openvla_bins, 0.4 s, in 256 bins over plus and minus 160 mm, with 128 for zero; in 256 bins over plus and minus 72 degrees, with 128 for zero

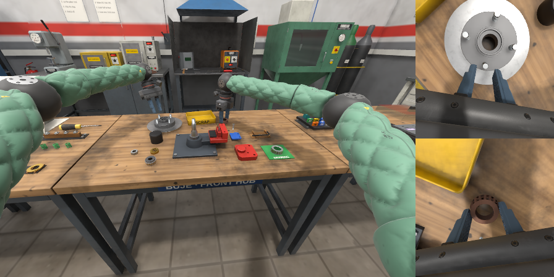R 97 -115 896, 0 85 53, 64 -41 65, 49. L -294 -166 878, 24 91 34, -64 41 -65, 30. Base. Head -6 31. Camera 408, 0 -85 -53

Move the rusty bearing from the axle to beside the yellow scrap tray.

128 135 133 128 128 128 90 128 128 128 128 128 128 70 128 128 128 128 128
